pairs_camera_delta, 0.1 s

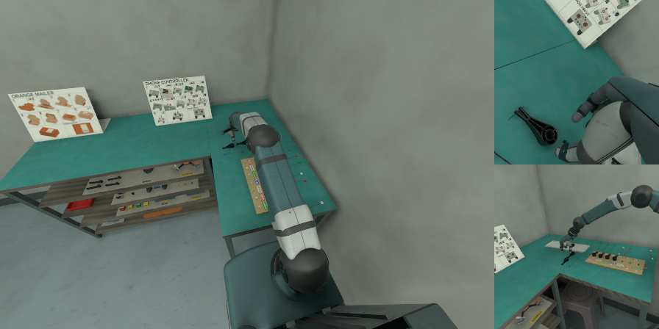R -93 -164 1031, 5 64 77, -35 -71 61, 21, tips 15 21 125, 15 72 126, 7 44 74. Base. Head -14 49. Camera 746, 0 -66 -75

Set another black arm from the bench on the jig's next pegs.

position x=-4 y=+22 z=+26 rotation rx=+0.0 ry=-0.1 rz=+1.4 grip=+1 thumb thumb_x=+0 thumb_y=-1 thumb_z=+0 index index_x=+0 index_y=+1 index_z=+0 middle middle_x=+0 middle_y=+0 middle_z=+0 | base forward=+0 left=+0 turn_left=+0.0
